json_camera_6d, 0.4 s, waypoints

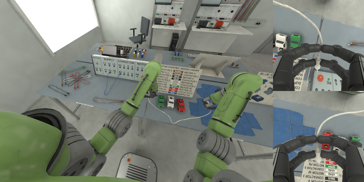R 479 104 605, 2 57 82, -100 -1 4, 0, tips 19 -9 130, 18 5 129, -18 10 131, -18 -12 131. L 90 32 664, 2 57 82, -100 -2 4, 0, tips 18 11 129, 18 -3 131, -18 -11 133, -18 10 132. Base. Head 14 50. Camera 1653, 0 -64 -77
{"right": {"position": [0.479, 0.104, 0.605], "rotation": [-0.031, 0.821, -0.570, -0.999, -0.011, 0.038], "gripper": 0.000, "thumb": [0.019, -0.009, 0.130], "index": [0.018, 0.005, 0.129], "middle": [-0.018, 0.010, 0.131], "ring": [-0.018, -0.012, 0.131]}, "left": {"position": [0.090, 0.032, 0.664], "rotation": [-0.033, 0.823, -0.566, -0.999, -0.015, 0.037], "gripper": 0.000, "thumb": [0.018, 0.011, 0.129], "index": [0.018, -0.003, 0.131], "middle": [-0.018, -0.011, 0.133], "ring": [-0.018, 0.010, 0.132]}, "base": [0.000, 0.000, 0.000], "head": [0.252, 0.875]}

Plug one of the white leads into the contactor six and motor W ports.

{"right": {"position": [0.477, 0.104, 0.605], "rotation": [-0.030, 0.821, -0.570, -0.999, -0.011, 0.037], "gripper": 0.000, "thumb": [0.019, -0.003, 0.126], "index": [0.018, -0.004, 0.122], "middle": [-0.018, -0.006, 0.121], "ring": [-0.018, 0.004, 0.122]}, "left": {"position": [0.090, 0.032, 0.664], "rotation": [-0.032, 0.823, -0.566, -0.999, -0.015, 0.035], "gripper": 0.000, "thumb": [0.018, 0.004, 0.125], "index": [0.018, 0.011, 0.121], "middle": [-0.018, 0.008, 0.121], "ring": [-0.018, -0.010, 0.120]}, "base": [0.000, 0.000, 0.000], "head": [0.252, 0.875]}
